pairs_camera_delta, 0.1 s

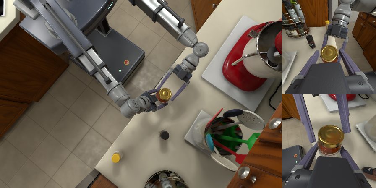R 103 17 910, 61 -17 77, 46 87 -18, 69. L 116 -5 849, -56 75 35, -79 -61 5, 70. Camera 1887, 0 -16 -99

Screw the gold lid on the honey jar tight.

R: position x=+0 y=+0 z=-1 rotation rx=-2.2 ry=+2.5 rz=+9.2 grip=-10 | L: position x=+0 y=+0 z=+0 rotation rx=+1.0 ry=-3.5 rz=-9.0
